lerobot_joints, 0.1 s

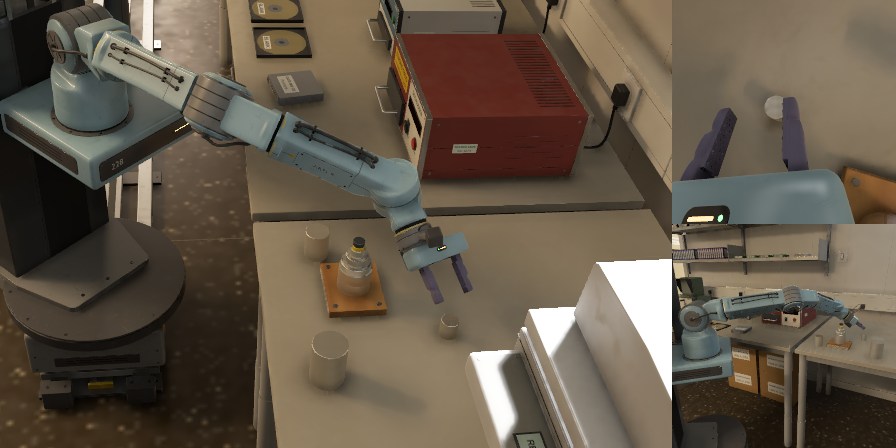R joints 11 79 53 47 -128 53 -113, 906 11 83, 77 -30 -56, -37 -93 0, 48. Torso joints 420. Base. Camera 1343 -964 1130, -42 63 -66, 78 62 8
{"j1.pos": 10.7, "j2.pos": 78.9, "j3.pos": 52.6, "j4.pos": 46.6, "j5.pos": -127.8, "j6.pos": 53.4, "j7.pos": -112.8, "grip.pos": 67, "t1.pos": 420.3, "forward.pos": 0.0, "left.pos": 0.0, "turn_left.pos": 0.0}

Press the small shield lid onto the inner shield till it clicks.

{"j1.pos": 10.7, "j2.pos": 79.9, "j3.pos": 52.8, "j4.pos": 46.6, "j5.pos": -129.4, "j6.pos": 53.0, "j7.pos": -111.5, "grip.pos": 67, "t1.pos": 420.4, "forward.pos": -0.1, "left.pos": 0.1, "turn_left.pos": 0.0}
